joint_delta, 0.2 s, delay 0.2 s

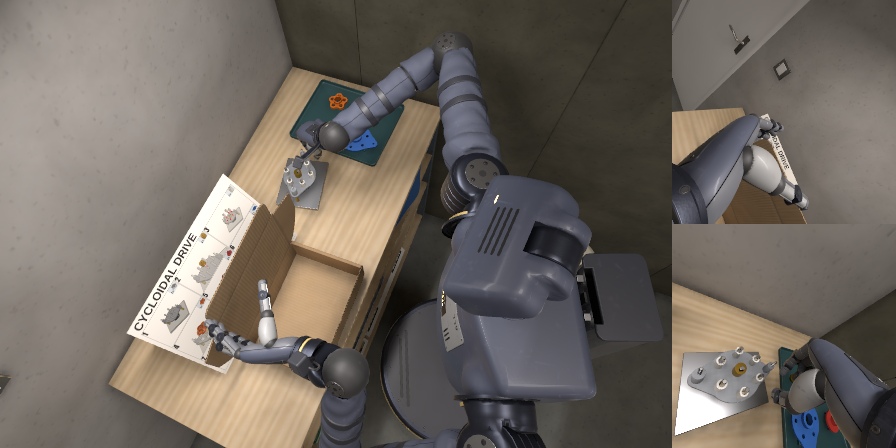R joints 97 90 -119 119 35 -69 94, 439 -505 127, 4 -7 -100, 67 -74 8, 11, tips 15 28 124, 15 66 125, 6 44 73, -10 41 64, -22 40 58. L joints 46 11 -35 140 8 -96 132, 491 7 448, 54 -84 -5, -80 -53 27, 96, tips 15 12 123, 21 -106 124, 4 -106 125, -13 -107 122, -28 -104 102. Torso joints 744. Base. Camera 232 179 1198, 11 -39 -91, -99 -3 -11

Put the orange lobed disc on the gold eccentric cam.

R471592528375559694291508t500495500i500505500m500500501r500500501l501499502 L500500499500499499500500 B500500500
